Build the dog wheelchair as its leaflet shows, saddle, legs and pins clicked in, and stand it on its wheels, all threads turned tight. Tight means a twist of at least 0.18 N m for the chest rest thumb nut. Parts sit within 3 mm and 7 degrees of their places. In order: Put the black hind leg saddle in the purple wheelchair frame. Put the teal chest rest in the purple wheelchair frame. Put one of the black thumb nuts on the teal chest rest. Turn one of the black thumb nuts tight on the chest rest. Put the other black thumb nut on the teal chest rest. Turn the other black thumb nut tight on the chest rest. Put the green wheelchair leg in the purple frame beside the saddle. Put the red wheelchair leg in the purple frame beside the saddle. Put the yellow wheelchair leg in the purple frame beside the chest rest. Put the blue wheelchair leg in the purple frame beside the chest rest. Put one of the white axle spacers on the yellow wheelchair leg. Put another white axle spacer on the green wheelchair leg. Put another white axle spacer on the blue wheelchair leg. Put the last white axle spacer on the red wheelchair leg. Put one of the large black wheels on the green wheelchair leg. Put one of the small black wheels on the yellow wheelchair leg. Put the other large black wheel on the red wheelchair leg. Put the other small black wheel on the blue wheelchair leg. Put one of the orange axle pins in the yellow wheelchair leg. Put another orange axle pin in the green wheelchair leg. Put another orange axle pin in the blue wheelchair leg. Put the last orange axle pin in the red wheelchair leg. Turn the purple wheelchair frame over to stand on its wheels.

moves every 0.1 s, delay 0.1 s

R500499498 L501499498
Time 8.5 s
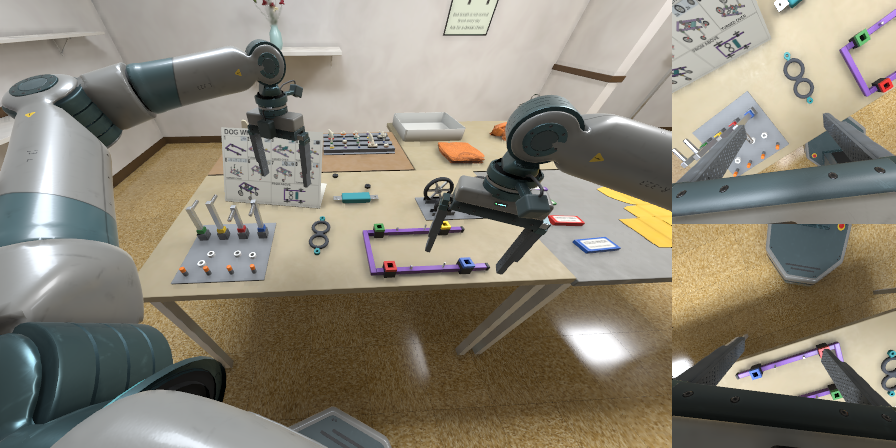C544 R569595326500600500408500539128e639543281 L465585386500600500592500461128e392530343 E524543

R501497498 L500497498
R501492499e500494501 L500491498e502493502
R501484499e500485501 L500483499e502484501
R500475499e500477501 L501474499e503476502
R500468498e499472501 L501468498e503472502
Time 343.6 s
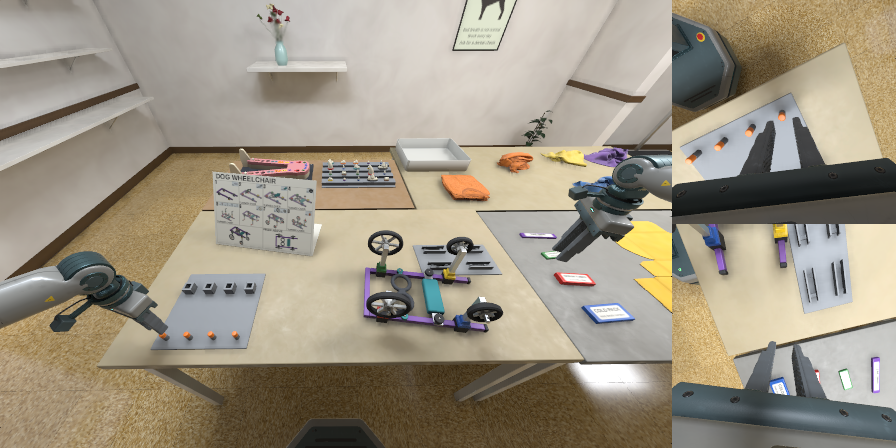C544 R664628357500600500535500594027e663545273 L375663313500600500404500527030e338571241 E500543

hold
L501511499501500500500
L502521499
L502526499
L501521500
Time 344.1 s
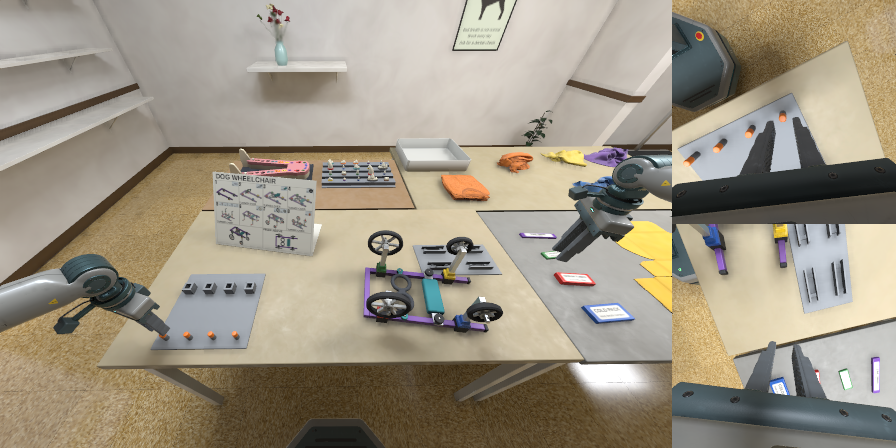C544 R664628357500600500535500594027e663545273 L376667313500600500404500527030e338573241 E500543

L500513499
hold
hold
hold
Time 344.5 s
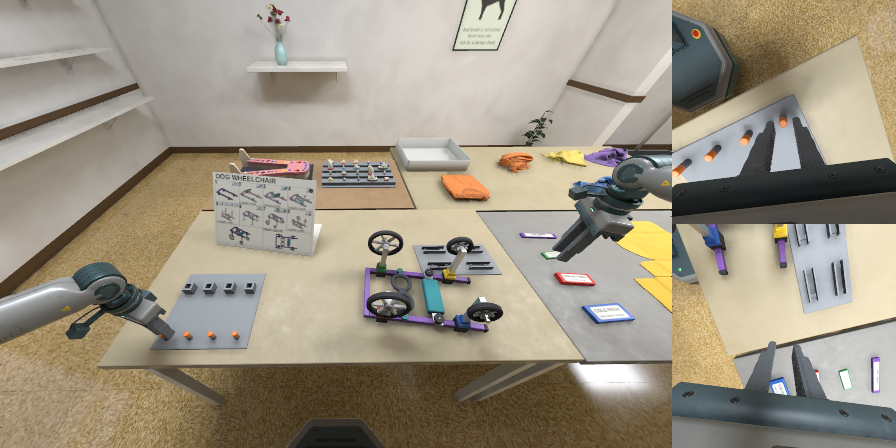C544 R664628357500600500535500594027e663545273 L376672313500600500404500527030e339577241 E500543

hold
L500499499500500500470
hold
hold
hold
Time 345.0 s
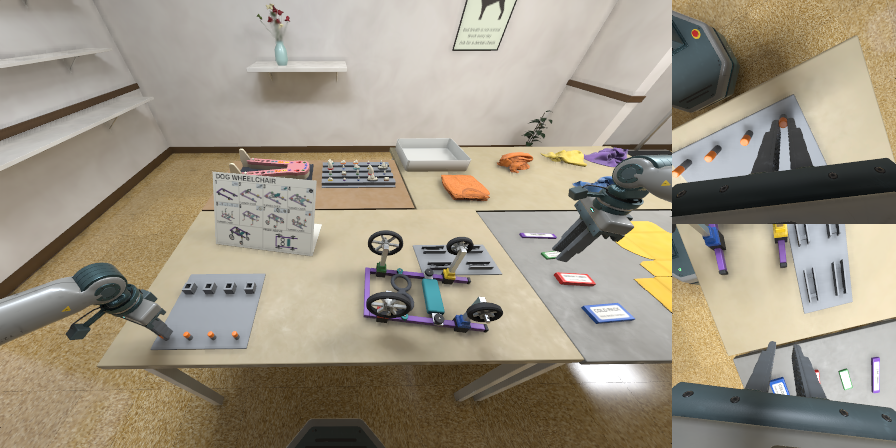C544 R664628357500600500535500594027e663545273 L376672313500600500404500527013e339577241 E500543

L500495499
L500488499
L502476501
L506465502
L516460508
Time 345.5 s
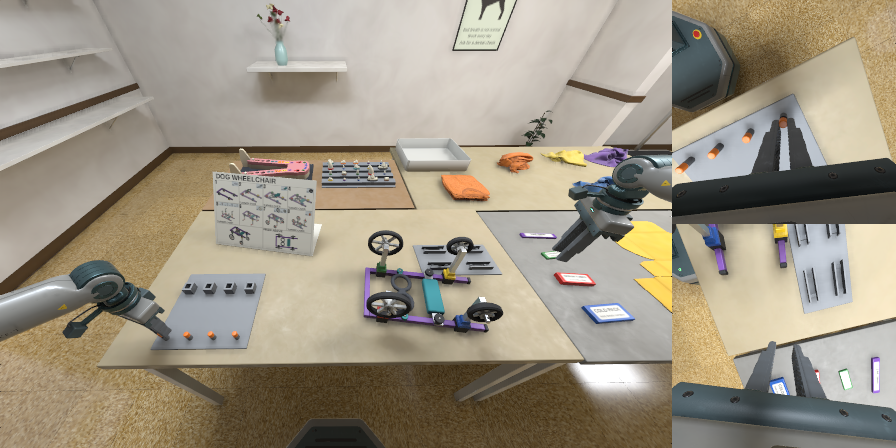C544 R664628357500600500535500594027e663545273 L376669313500600500404500527012e339575241 E500543

L528460514
L542465522
L553469528
L561472533
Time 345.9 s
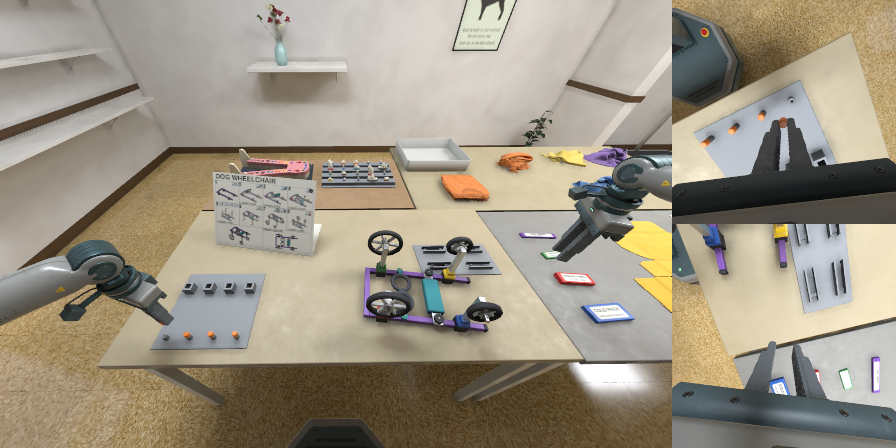C543 R664628357500600500535500594027e663545273 L384656318500600501404500527012e340577246 E500543

L564473534
L565473535
L566473535e542523573
L566473535e539499575
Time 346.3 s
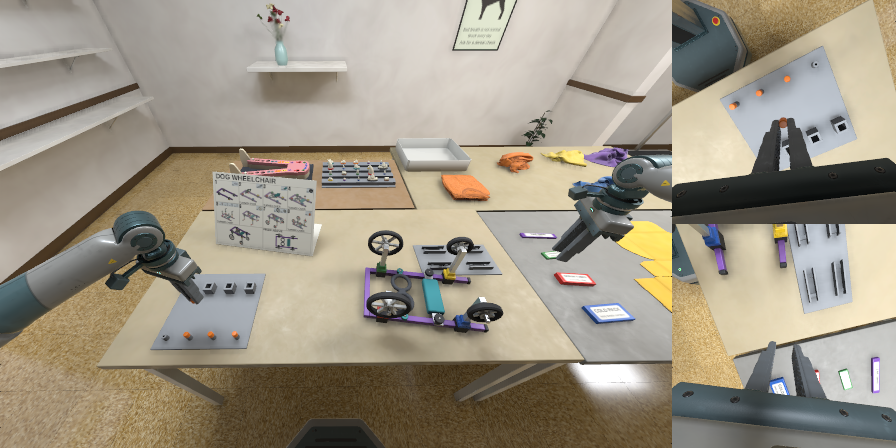C544 R664628357500600500535500594027e663545273 L405647330500600500404500527012e350594266 E500543

L566473535e535478574
L565472534e534463572
L565473534e536456568
L558475530e535454559
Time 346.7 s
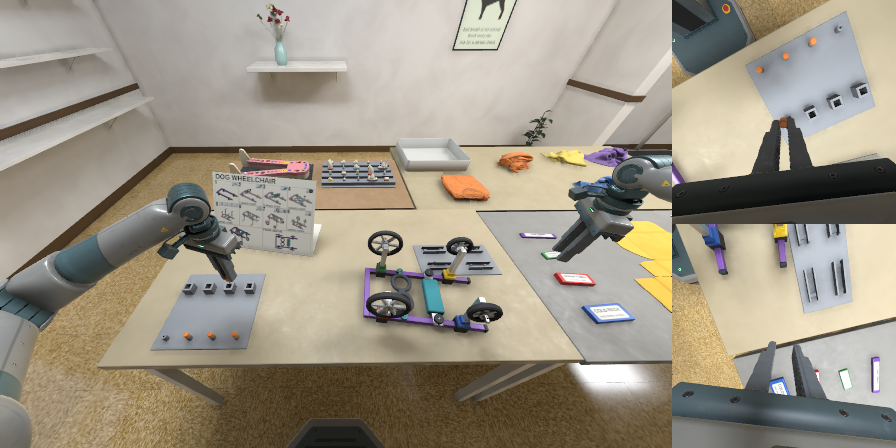C544 R664628357500600500535500594027e663545273 L427638342499600500404499527012e363591291 E500543

L547479525e532466545
L531485516e524480529
L516492508
hold
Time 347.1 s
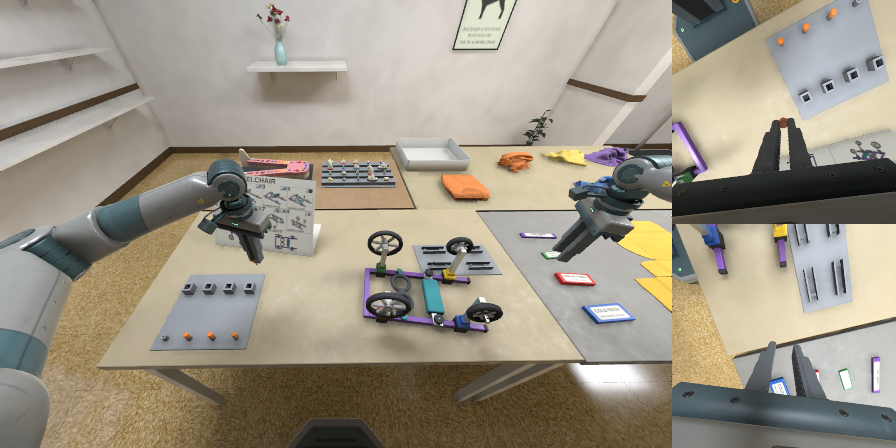C544 R663628357500600500535500594027e663545272 L444631352499600500404499527012e373579308 E500543

hold
hold
hold
hold
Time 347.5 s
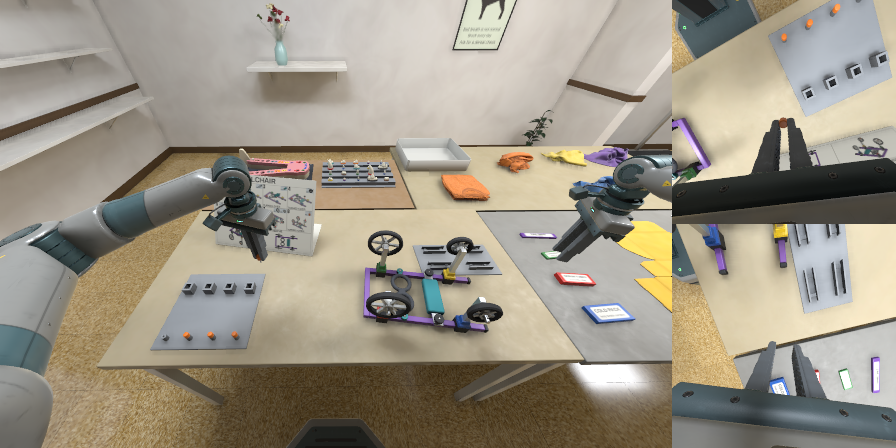C544 R663628357500600500535500594027e663545272 L446630353500600500404500527012e374578309 E500543

R499499499 B499495500
B498486500
B497475500
B496465500
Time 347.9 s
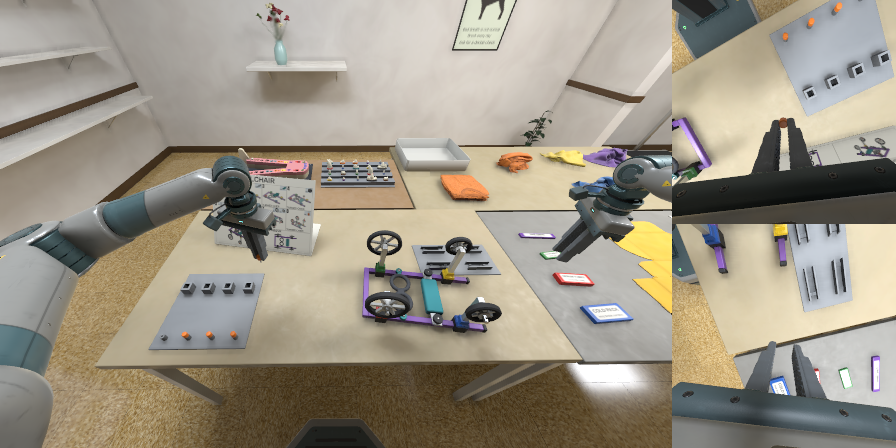C544 R664627357500600500535500594027e666545272 L446631353500600500404500527012e377578309 E500543

B495456500
B493449500
B492443500
B492438500
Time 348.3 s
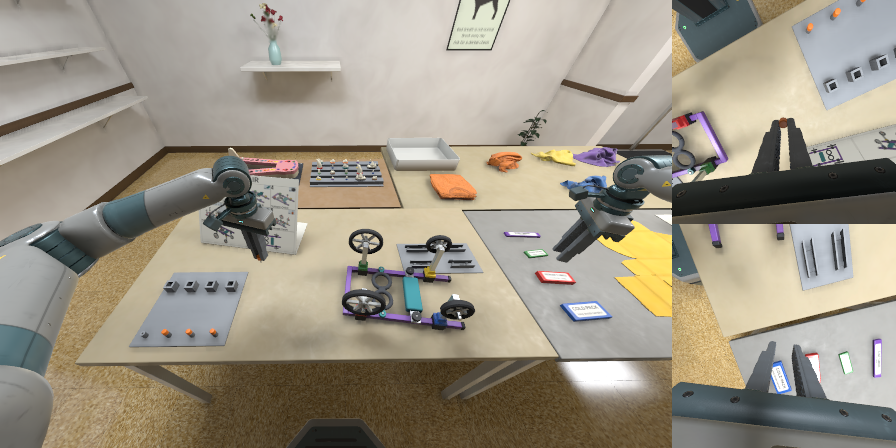C544 R664628356500600500535500594027e663545272 L446630353500600500404500527012e374578309 E500543

B492435500
B492433500
B492433500
B492435500
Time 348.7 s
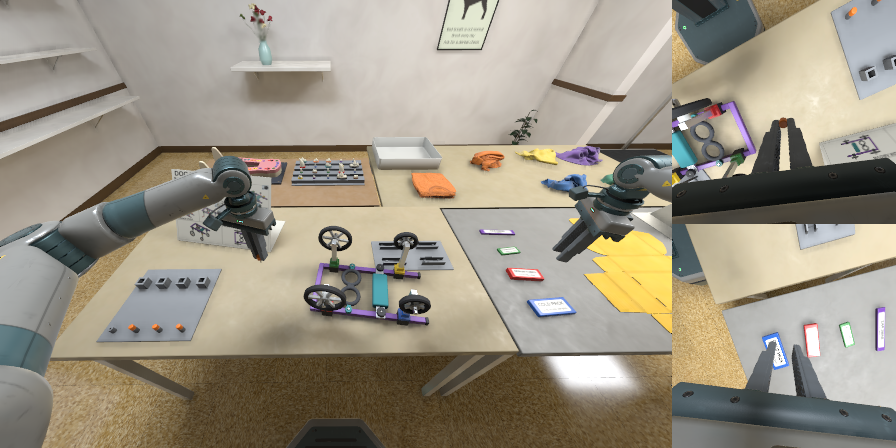C544 R664628357500600500535500594027e667545272 L446630353500600500404500527012e378578309 E500543

B492439500
B492444500
B493450500
B495458500
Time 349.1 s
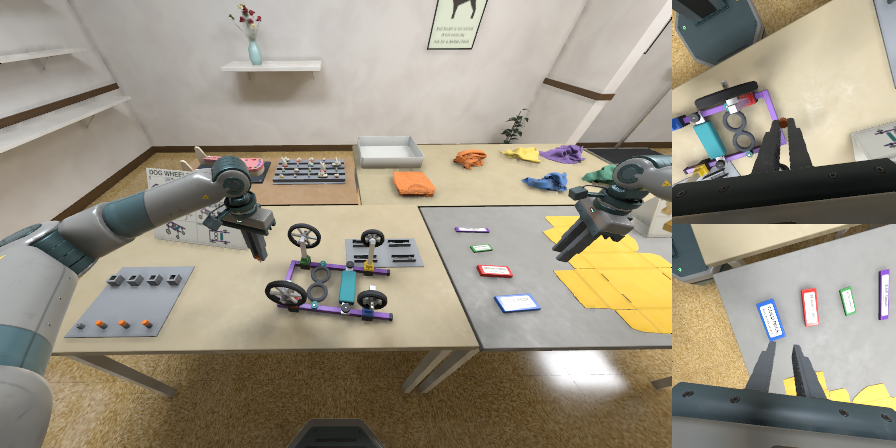C544 R663628357500600500535500594027e662545272 L445630353499600500404499527012e373578309 E500543

B496467500
B497476500
B498487500
hold
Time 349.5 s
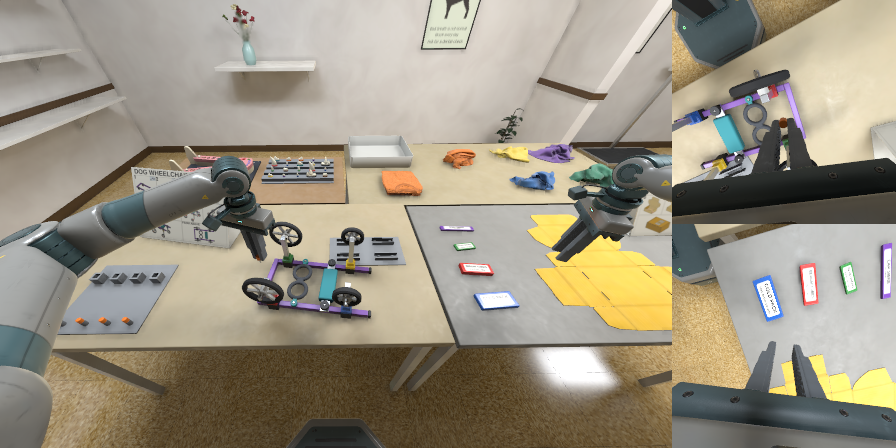C544 R662628357500600500535500594027e662545272 L445630353499600500404499527012e373578309 E500543

hold
hold
hold
hold
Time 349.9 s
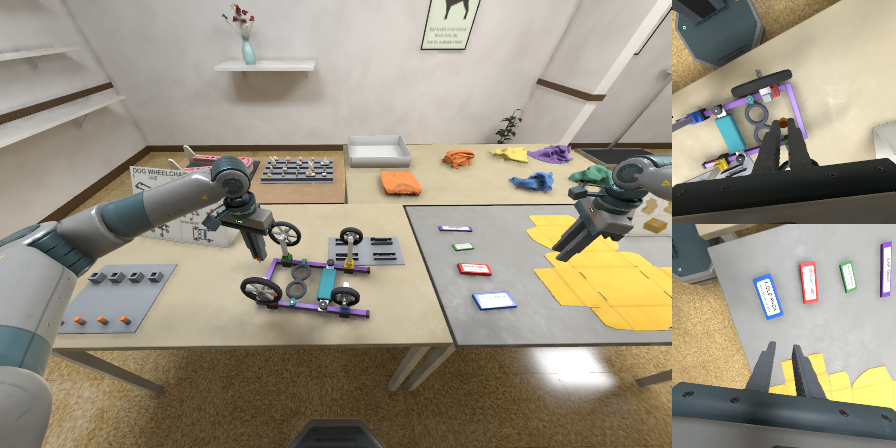C544 R663628357500600500535500594027e664545272 L446631353500600500404500527012e374578309 E500543

hold
hold
hold
hold
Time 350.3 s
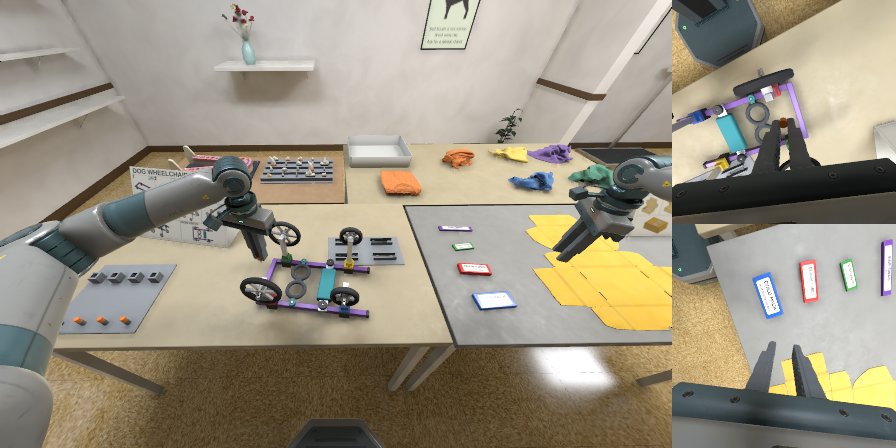C544 R663628357500600500535500594027e663545272 L446630353500600500404500527012e374578309 E500543

hold
hold
hold
L511494505500499500500e509488511
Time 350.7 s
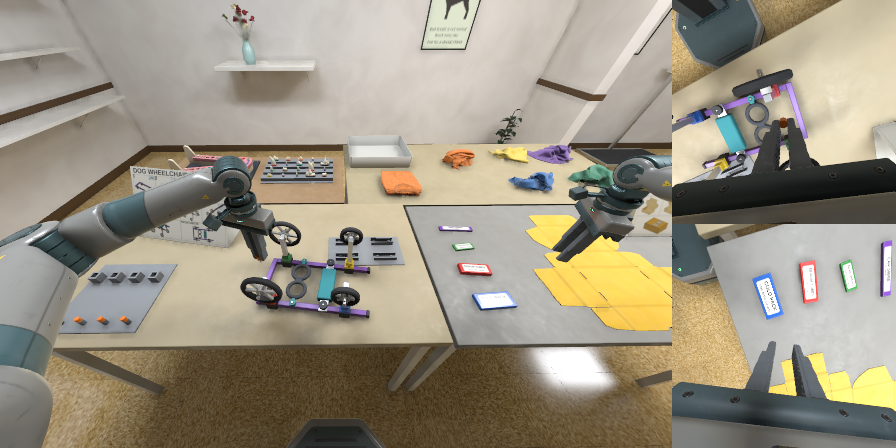C544 R663628357500600500535500594027e663545272 L446630353500600500404500527012e374578309 E500543

L524488513500498500500e520482521
L542479523500497500500e539479534
L556473530500496500500e553472541
L565471535501495500500e563469543
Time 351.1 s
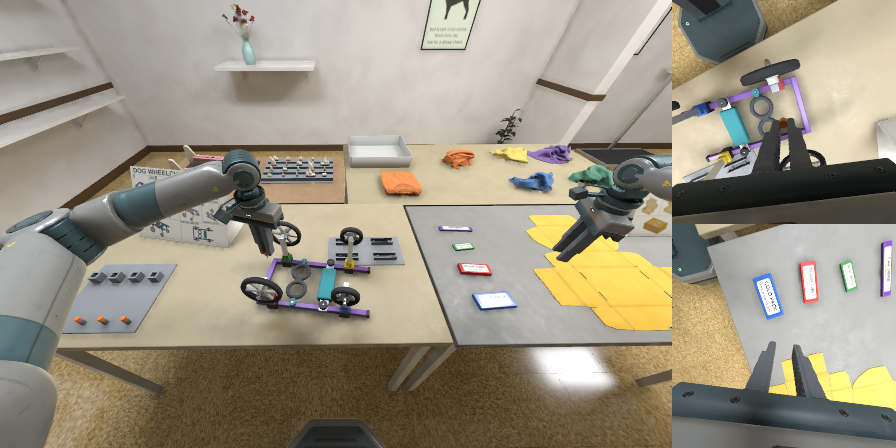C544 R664628357500600500535500594027e663545273 L453627357500600500403500526012e380573315 E500543

L569472537501495500500
L570477537501495499500
L570483538501495499500
L571492538502495499500
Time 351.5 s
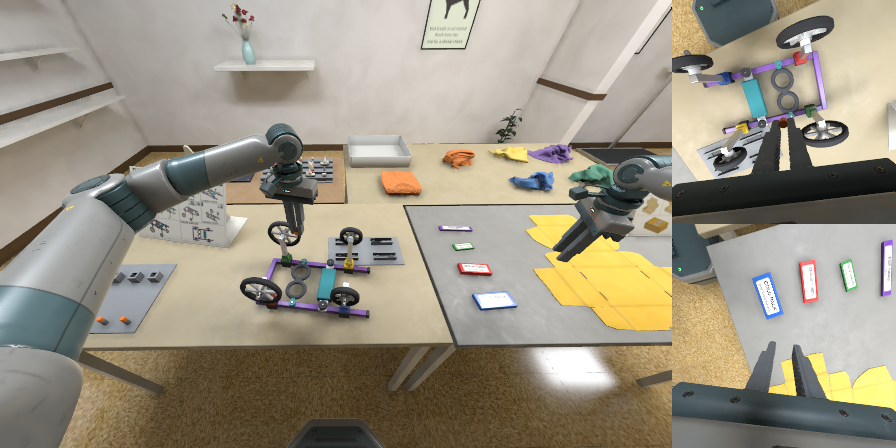C544 R663628357500600500535500594027e663545272 L475618370499600499402500520012e401564329 E500543

L571501538502495500500
L569510537502495500500
L563517534502495499500
L550526526
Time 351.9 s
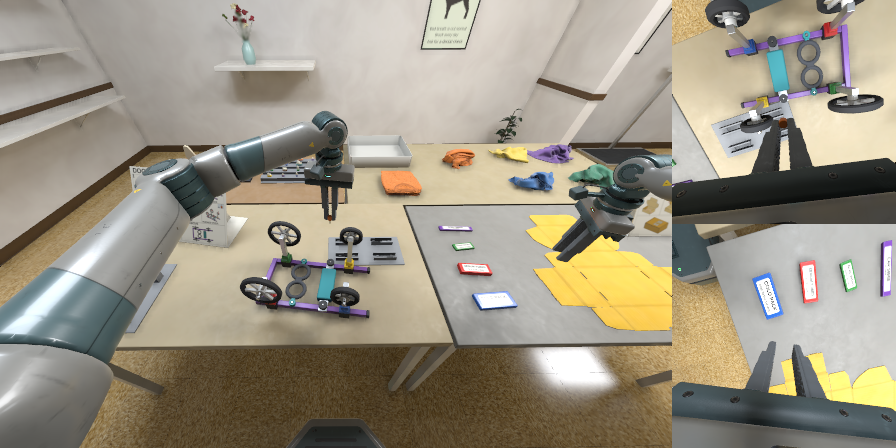C544 R663628356500600500535500594027e663545272 L499617383499600499401499514012e428561337 E500543

L536533517502497499500
L519534508
L508529502
L501518499
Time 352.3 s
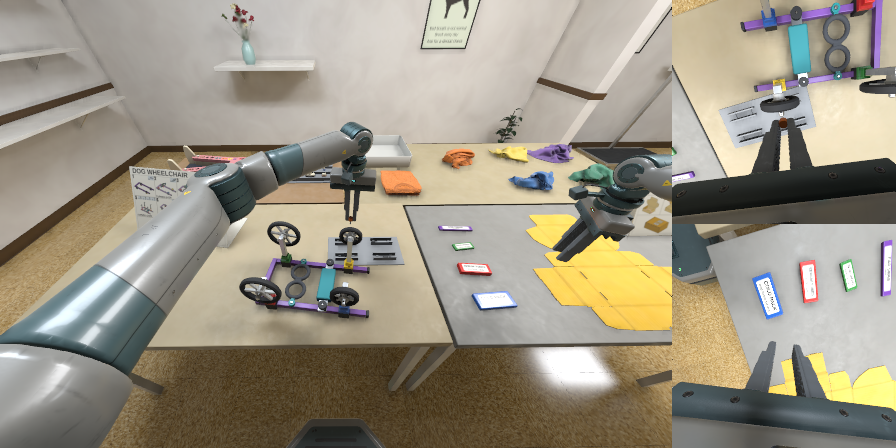C544 R663628356500600500535500594027e662545272 L514628391500600500401500510012e446566337 E500543

hold
L498502498
hold
hold
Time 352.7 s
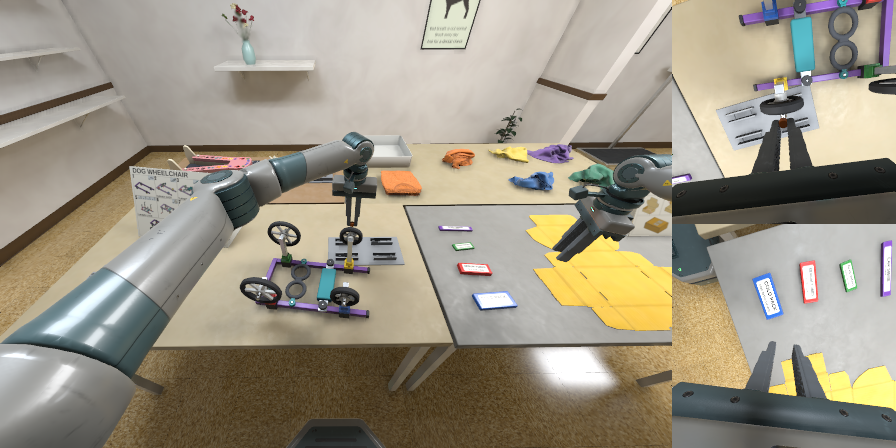C544 R663628356500600500535500594027e663545272 L514632391500600501401500510012e447567337 E500543

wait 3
L498499499
hold
hold
L498499496
L497500495499500500500
L497502495
